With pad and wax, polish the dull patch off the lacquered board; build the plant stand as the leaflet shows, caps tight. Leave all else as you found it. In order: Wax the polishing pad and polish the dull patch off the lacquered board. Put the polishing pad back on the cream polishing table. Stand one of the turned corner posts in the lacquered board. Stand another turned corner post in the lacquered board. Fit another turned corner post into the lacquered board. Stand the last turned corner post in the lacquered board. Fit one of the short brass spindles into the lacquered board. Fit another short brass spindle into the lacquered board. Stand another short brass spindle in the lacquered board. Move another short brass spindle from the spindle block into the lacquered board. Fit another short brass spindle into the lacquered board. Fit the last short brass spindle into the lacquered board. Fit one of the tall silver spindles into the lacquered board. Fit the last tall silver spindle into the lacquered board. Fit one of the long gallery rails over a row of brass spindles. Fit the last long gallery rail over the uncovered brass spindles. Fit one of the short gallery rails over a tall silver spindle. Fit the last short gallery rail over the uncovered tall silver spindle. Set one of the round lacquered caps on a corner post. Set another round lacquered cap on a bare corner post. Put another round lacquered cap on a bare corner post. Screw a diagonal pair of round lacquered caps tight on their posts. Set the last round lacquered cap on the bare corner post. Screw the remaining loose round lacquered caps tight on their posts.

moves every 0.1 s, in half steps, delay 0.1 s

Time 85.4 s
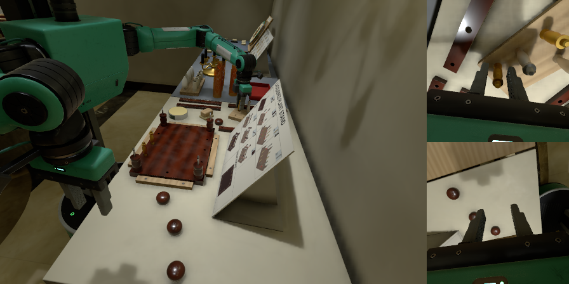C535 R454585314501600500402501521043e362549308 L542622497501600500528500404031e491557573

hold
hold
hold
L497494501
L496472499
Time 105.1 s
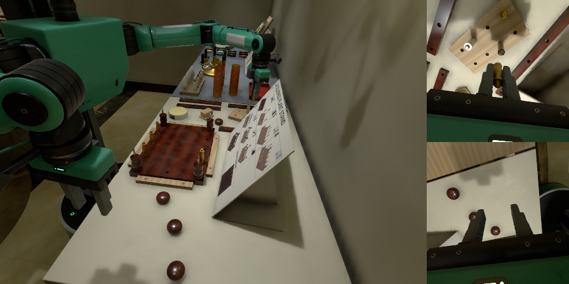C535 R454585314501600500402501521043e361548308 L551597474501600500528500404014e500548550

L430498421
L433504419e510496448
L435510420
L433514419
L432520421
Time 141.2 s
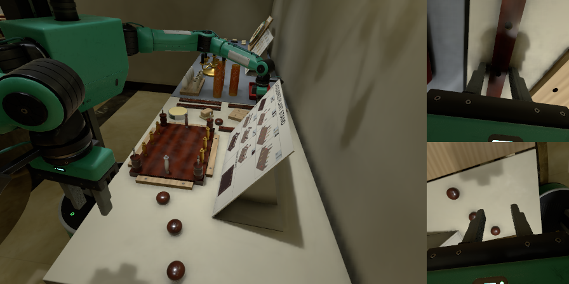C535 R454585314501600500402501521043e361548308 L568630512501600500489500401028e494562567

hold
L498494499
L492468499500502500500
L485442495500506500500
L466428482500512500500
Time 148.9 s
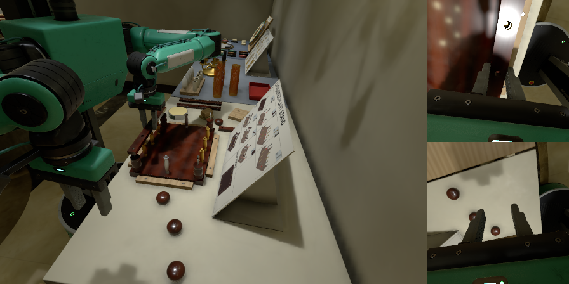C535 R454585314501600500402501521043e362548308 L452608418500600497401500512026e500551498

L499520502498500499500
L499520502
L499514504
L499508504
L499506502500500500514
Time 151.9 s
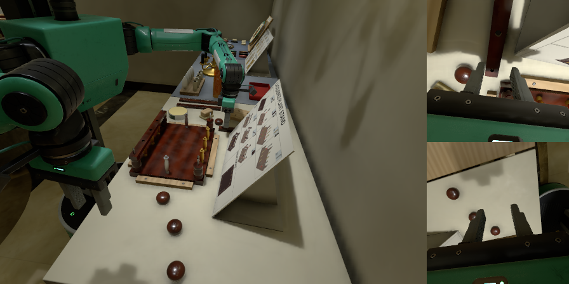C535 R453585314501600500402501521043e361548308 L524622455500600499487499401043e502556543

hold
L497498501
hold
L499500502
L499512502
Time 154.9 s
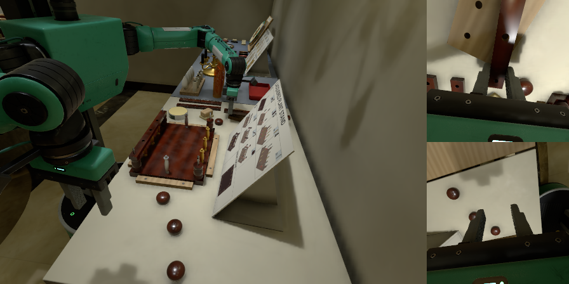C535 R454585314501600500402501521043e361548308 L529622484500600500487500401025e494557568

hold
L499508502
L499516502
L499516502
L497512501498500499521
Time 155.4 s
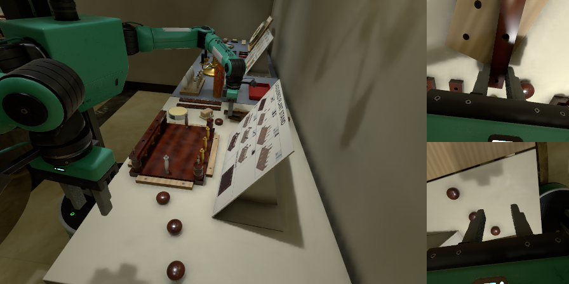C535 R454585314501600500402501521043e361548308 L529625484500600500487500401025e494557568

hold
hold
L499498502
L502496501
L515478501
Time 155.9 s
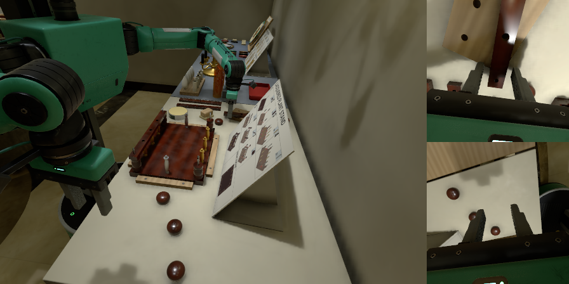C535 R454585314501600500402501521043e361548308 L529626484500600499487499401046e493558569

L532460499
L562462492
L584478489
L592490490e526498443
L591496489e524498438
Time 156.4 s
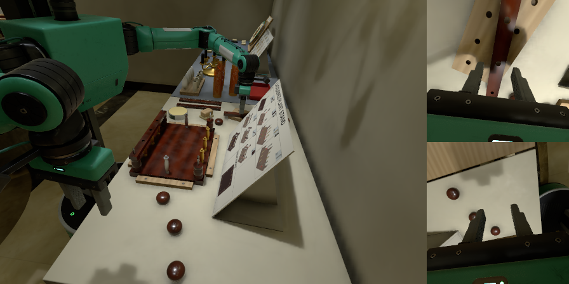C535 R454585314501600500402501521043e361548308 L545619482500600499487499401046e496557562

L577502491e520502443
L559510495
L532508499
L510502501501500498500
L499498502
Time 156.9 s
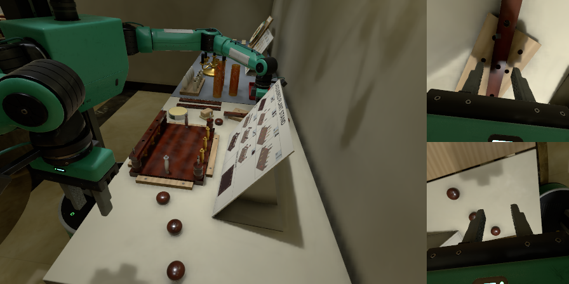C535 R454585314501600500402501521043e361548308 L561620480500600500487500401046e500557550

hold
hold
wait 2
L498500499
hold
hold
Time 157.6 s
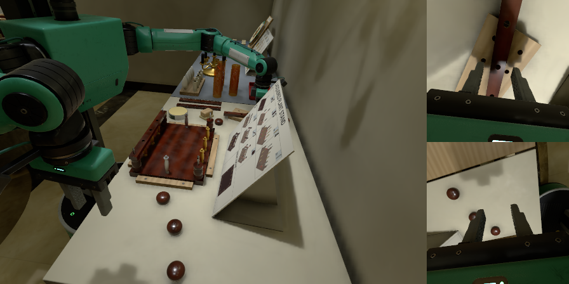C535 R454585314501600500402501521043e361548308 L561620480500600500487500401046e500557550

hold
L499512502
L499524502
L499526502
L497518501
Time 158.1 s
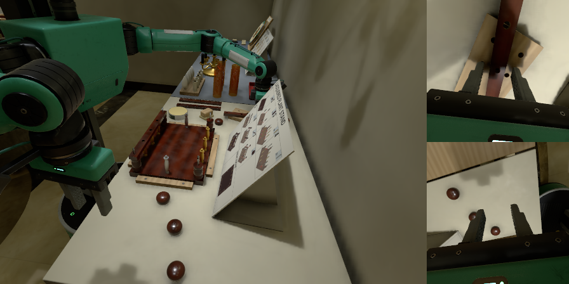C535 R454585314501600500402501521043e361548308 L561624480500600500487500401046e501559550

L497510501
hold
hold
L499498502500500500460
L499498502500500500460
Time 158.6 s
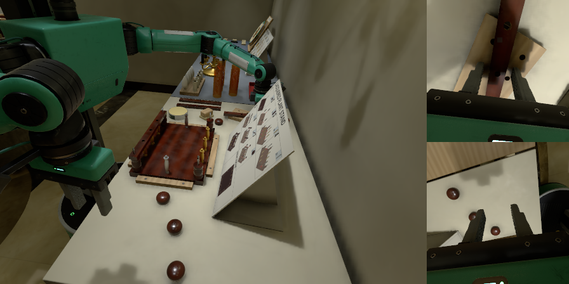C535 R454585314501600500402501521043e361548308 L561626480500600500487500401046e501560550

L497498501500500500462
hold
L497482503
L493456502498502499500
L482432498498506499500
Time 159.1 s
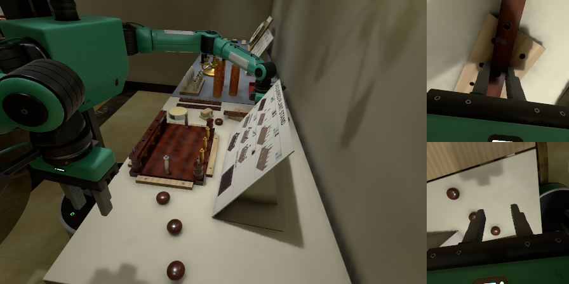C535 R454585314501600500402501521043e361548308 L561624480500600500487500401026e501559550

L466420495500508500500e496462511
L450418491500512500500e495460515
L436424488500518500500e495468515
L427434485500522500500e492472516
L420442481501524503500
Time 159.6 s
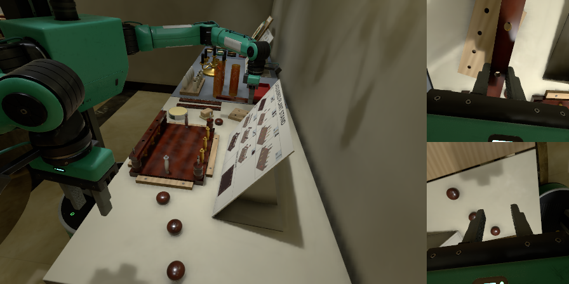C535 R454585314501600500402501521043e361548308 L548604477501600500475500403026e499550555

L413448476501528503500
L412452474500530500500
L412458472500532500500
L414464468499534502500
L417470465499534502500
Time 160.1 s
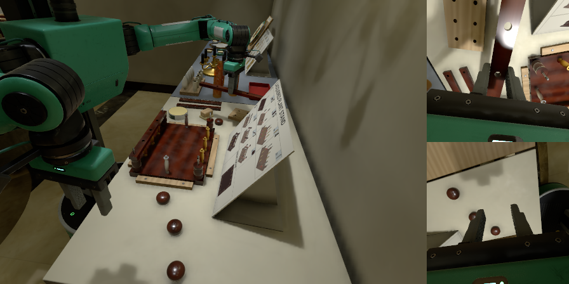C535 R454585314501600500402501521043e361548308 L525591470501600500449501414026e497545558

L421474464499534502500e507482475
L426478462499536502500
L432482459500536500500
L438488459500534500500
L444488459499534502500
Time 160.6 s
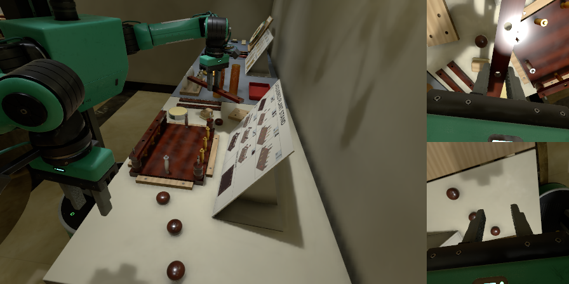C535 R454585314501600500402501521043e361548308 L506585459501600500424501435026e499541552

L449492457499534502500
L454494456500534500500
L461496455500534500500e508492448
L468500453500534500500
L475502451498534499500
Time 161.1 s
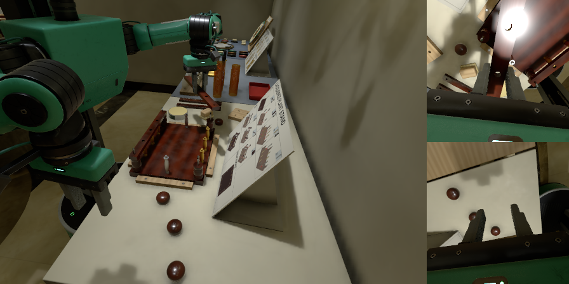C535 R454585314501600500402501521043e361548308 L494584447500600500407500463026e501539539

L480504447498534499500
L487510445498534499500
L497514442500534500500
L510520436500534500500
L523528428498532499500e499516430
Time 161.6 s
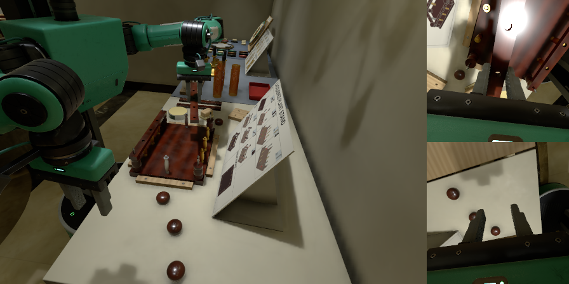C535 R454585314501600500402501521043e361548308 L491587431500600500400500495026e503541523

L534536427498526499500e496518431
L541538438498516499500e496524439
L540542452498508499500e496526452
L532546469
L520536486
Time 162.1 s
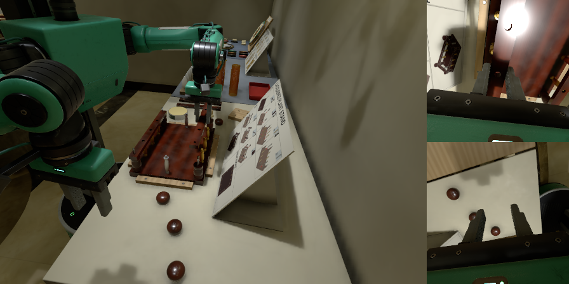C535 R454585314501600500402501521043e361548308 L500598413500600500401500513026e502546506

L508516496
hold
hold
L499498504
hold
hold
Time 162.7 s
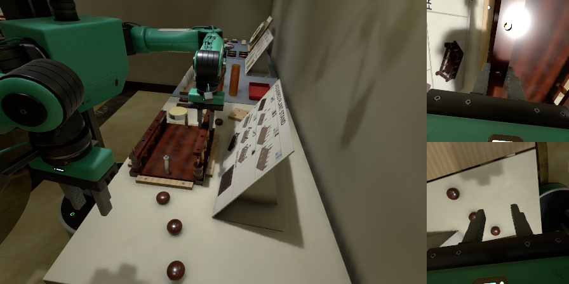C535 R454585314501600500402501521043e361548308 L502602412500600499401500512026e502549504

L499498504
hold
L499498504
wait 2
L499502502
L499506502503498499500
L499510504
L499510504500500500500
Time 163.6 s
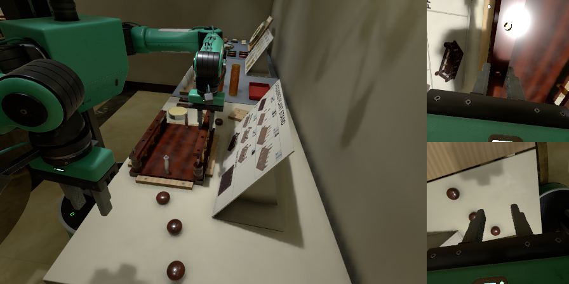C535 R454585314501600500402501521043e361548308 L502603412500600500401500511026e502549504

L499510502
L497510501
L497514503
L499518504
L499510502
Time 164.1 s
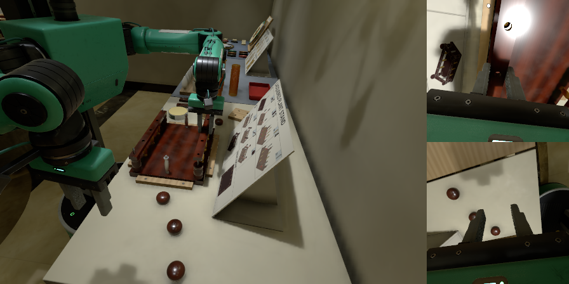C535 R454585314501600500402501521043e361548308 L502606412500600500401500512026e502551504

hold
hold
hold
L501502503
L503500503498500499500
L502498505
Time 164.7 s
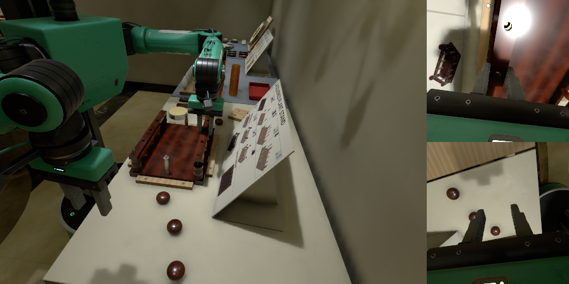C535 R454585314501600500402501521043e362548308 L502607412500600500401500512026e502552504

hold
L500498506
L496498505
L497498503
L496498501
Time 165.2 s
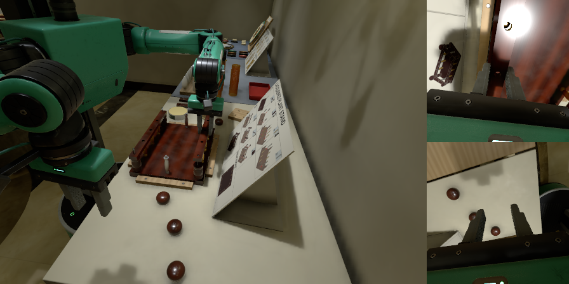C535 R454585314501600500402501521043e361548308 L502607412501600500401501512026e502552504

L498498499
L501498498
L503498499
L502498501
L503498503
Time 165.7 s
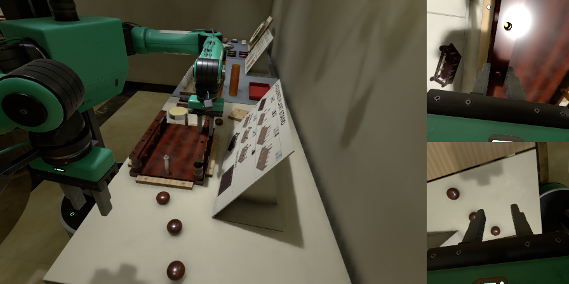C535 R454585314501600500402501521043e361548308 L502607412500600500401501512026e502552504

L502498505
L502498507
L500498506
L499502504
L499504502
L499504502
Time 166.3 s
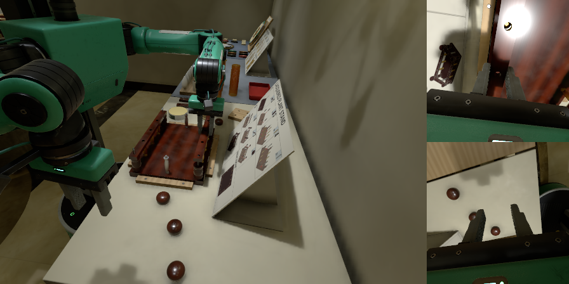C535 R454585314501600500402501521043e361548308 L502607412501600500401501512026e502552504

hold
hold
L499498504
L499500504
L499508502
L499518502
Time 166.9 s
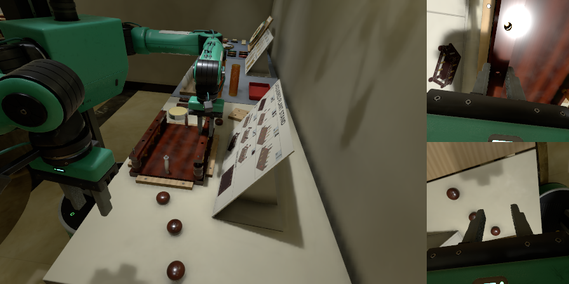C535 R454585314501600500402501521043e361548308 L502608412501600500401501512026e502553504

L499520504
L499514504e499504496
L499508502
L499504502500500500514
hold
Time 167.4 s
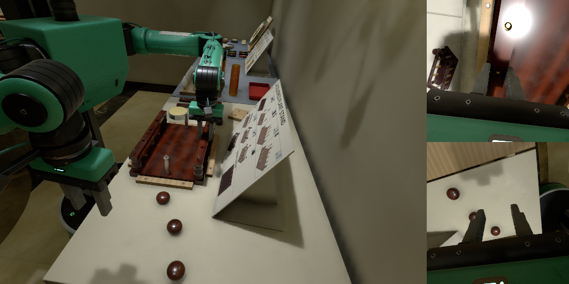C535 R454585314501600500402501521043e361548308 L502613412501600500401501512026e502554504

hold
hold
L499494504
L499470504
L494448511498504499500
L479448535498520499500
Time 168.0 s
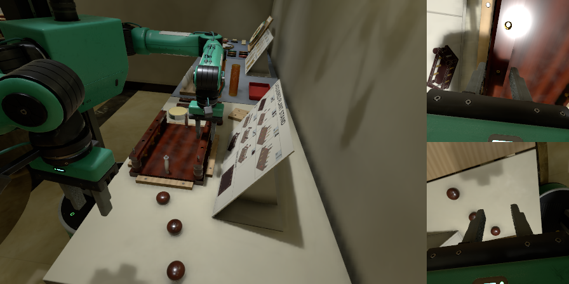C535 R454585314501600500402501521043e361548308 L502611412500600500401500512040e502554504

L467462565500536500503
L463478582500544500500e507486570
L462494592500550500500
L465506596502552501500
L468512597502552501500
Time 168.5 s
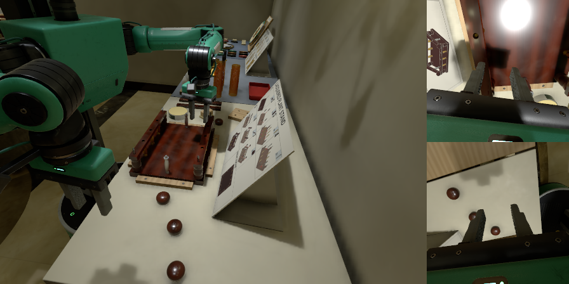C535 R454585314501600500402501521043e361548308 L494602429501600499410502543043e504549521

L472514598501552503500
L475518597499552502503
L480520599500552500500e484512590
L485522598502550501500e479510590
L487524597502550501500e474514593
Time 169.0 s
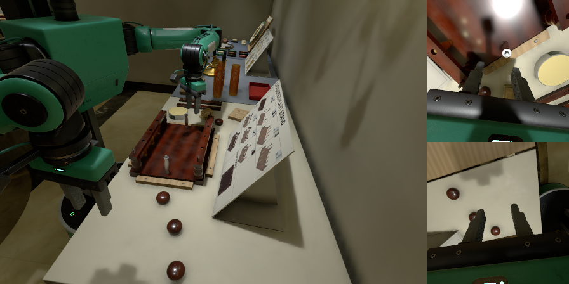C535 R454585314501600500402501521043e361548308 L487607455501600499441501581046e501553546

L491526599500548500500e466518598
L497526599500546500500e459514600
L501528600500544500500e452512596
L504530597500542500500
L508532594502538501500
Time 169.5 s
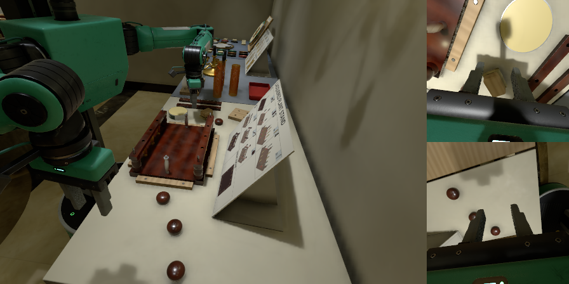C535 R454585314501600500402501521043e361548308 L486614481500600499482501598046e491556573

L513530589502532501500
L517528578501524498500
L518530565500514500500
L514526551
L508516530
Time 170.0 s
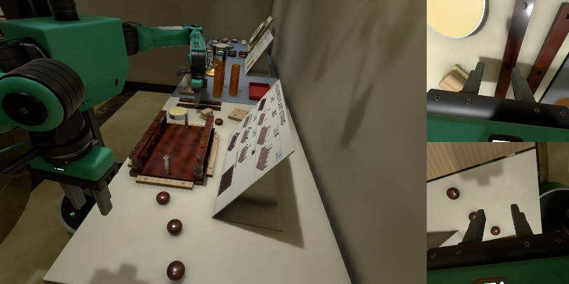C535 R454585314501600500402501521043e362548308 L489623503500600500508500600046e475560594

hold
L500498500501500498500
L498498499
hold
hold
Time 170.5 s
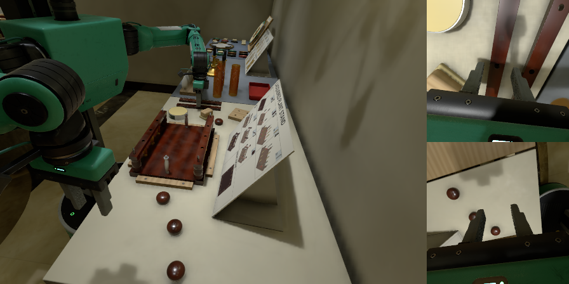C535 R454585314501600500402501521043e362548308 L490625507500600500508500600046e473560597

hold
L498498499
L499498497
hold
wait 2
L496514501
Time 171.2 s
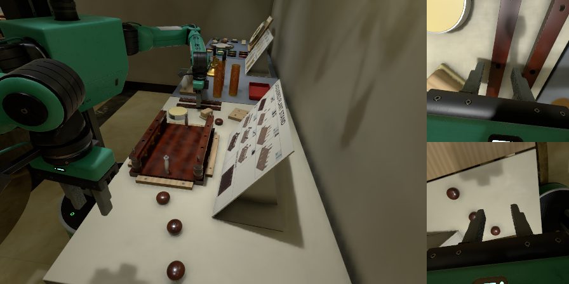C535 R454585314501600500402501521043e362548308 L490625506500600500508500600046e473560596

L496526501
L496526501
L497518501
L497510501
hold
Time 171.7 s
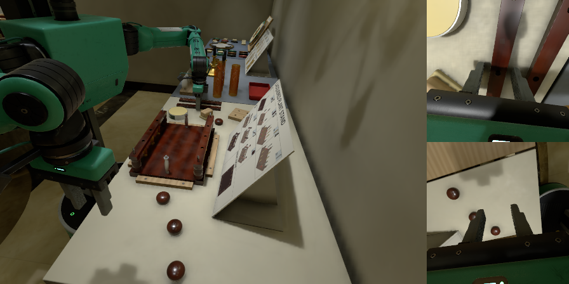C535 R454585314501600500402501521043e362548308 L490630506500600500508500600046e473562596

L500500500500498500460
L500500500500498500460
L499500502500500500462
L497500501
L497494501
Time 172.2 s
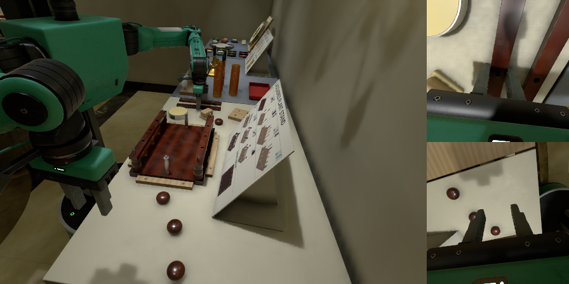C535 R454585314501600500402501521043e362548308 L490630506500600500507500600026e473562596

L497470497
L498440489e509480493
Re506502500 L494424468e528470476
L491420446
L487430428500502500500
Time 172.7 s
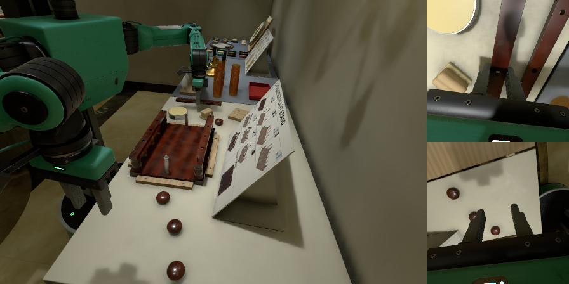C535 R454585314501600500402501521043e362547308 L489620503500600500507500600026e476558594

L486440413
L486452406
L484460401
L484470401500502500500e555478392
L482474399
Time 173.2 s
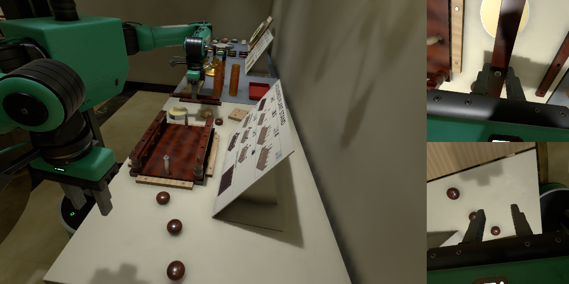C535 R454585314501600500402501521043e362548308 L486605479500600500508500600026e492553571

L484478399
L483482397498502499500
L485486397e524486390
L485488397
L485490397
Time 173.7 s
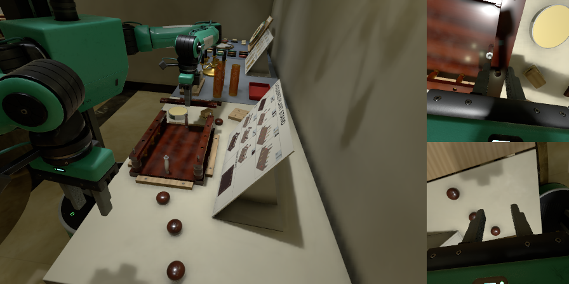C535 R454585314501600500402501521043e362548308 L483600451500600500510500599026e502548540

L483492397498502499500
L482496399
L484498399e491494397
L485498397
L485500397498502499500
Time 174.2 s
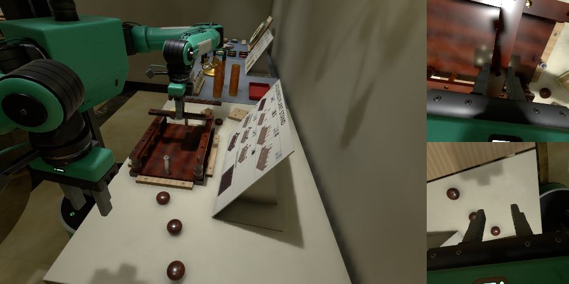C535 R454585314501600500402501521043e362548308 L479598422500600500511500599026e502546511

L484502399
L484504399e468504402
L485506404e463502405
L487508411e462506415
L490510425e463512424
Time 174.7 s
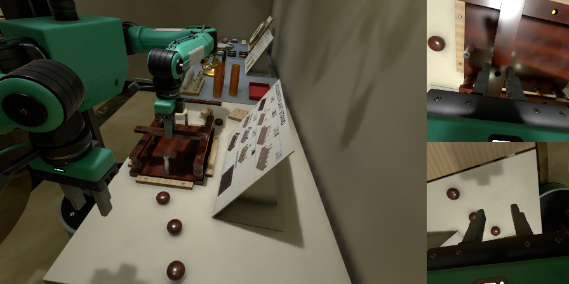C535 R454585314501600500402501521043e362548308 L475599394500600500512500599026e495546483

L493512440e468512440
L496508469
L498500493
hold
hold
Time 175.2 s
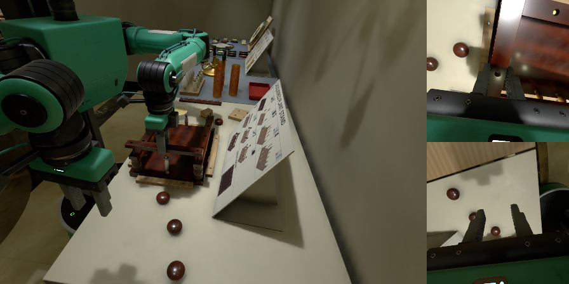C535 R454585314501600500402501521043e362548308 L473602380501600500512500599026e488548471

hold
hold
L501502503
L503506503
L503510503
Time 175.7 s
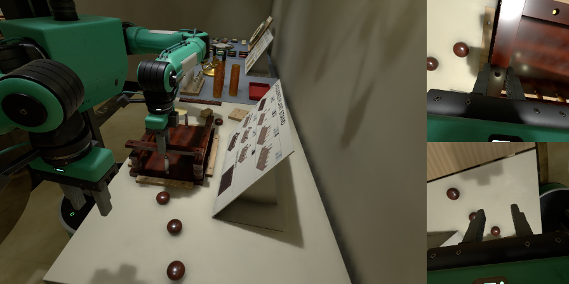C535 R454585314501600500402501521043e362548308 L473602380501600500512500599026e488548471

L499510502
L499510502
L497510503
L499514504
L499522502
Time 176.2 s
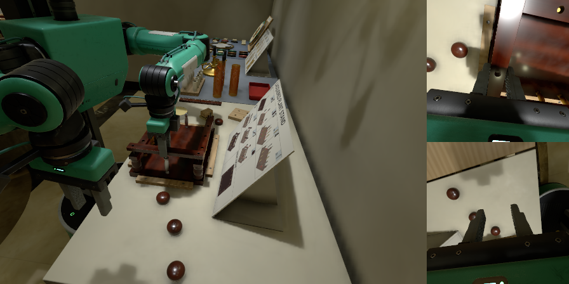C535 R454585314501600500402501521043e362548308 L474605380501600500512500599026e488550471

L499512502
hold
hold
L499502502501498498500
L501500503
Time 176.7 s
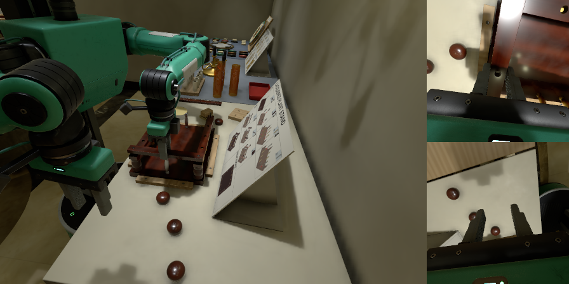C535 R454585314501600500402501521043e362548308 L474607380501600500512500599026e489551471

L501500504
L500498506
L498498506
L496498505
L495498502
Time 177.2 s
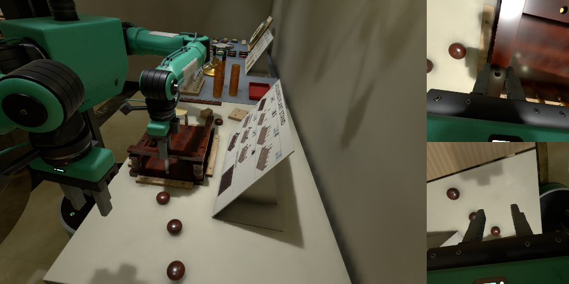C535 R454585314501600500402501521043e362548308 L474607380501600500511500599026e489551471

L494498500
L497498497
L499498496
L501498496
L505496498
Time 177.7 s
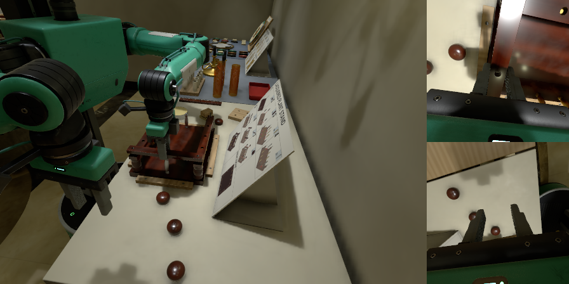C535 R454585314501600500402501521043e362548308 L473607380501600501512499599026e488551470

L506496500
L504498501
L501498503
L499498504
L499500504
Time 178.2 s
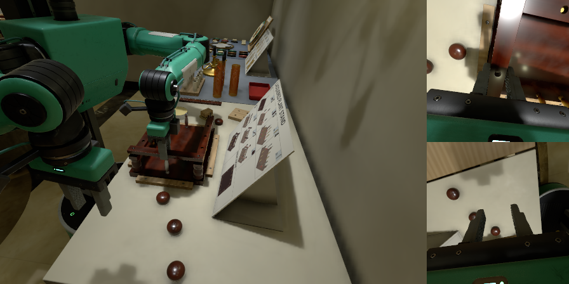C535 R454585314501600500402501521043e362548308 L474607380501600500511500599026e488551471

L497504501
hold
hold
hold
L499504502
L499508502499500497500
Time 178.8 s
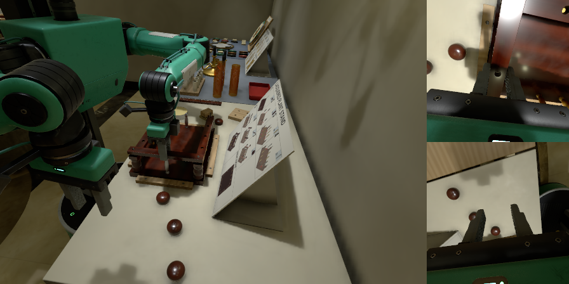C535 R454585314501600500402501521043e362548308 L474608380501600500511500599026e488552471

L499508502
L499506502500498500514
hold
hold
hold
